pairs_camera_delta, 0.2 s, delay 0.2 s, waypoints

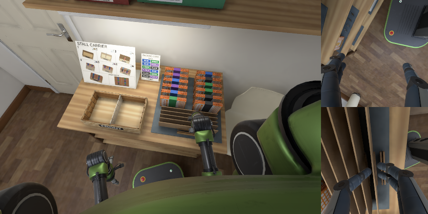R 197 124 869, 0 47 88, -16 87 -46, 14, tips 0 -16 145, 12 15 147, -12 15 147. L -278 375 840, -6 32 95, 35 90 -28, 126, tips 0 75 145, 12 -74 147, -12 -74 147. Base. Head -15 62. Camera 904, 0 -47 -88

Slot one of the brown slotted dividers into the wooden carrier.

R: position x=+0 y=+0 z=+0 rotation rx=+0.4 ry=+0.2 rz=+0.4 grip=-10 thumb thumb_x=+0 thumb_y=+4 thumb_z=+1 index index_x=+0 index_y=-6 index_z=+0 middle middle_x=+0 middle_y=-6 middle_z=+0 | L: position x=+0 y=+0 z=+0 rotation rx=+0.2 ry=-0.1 rz=+0.0 | base forward=+0 left=+0 turn_left=+0.0 | head pan=+0.2 tilt=-0.1
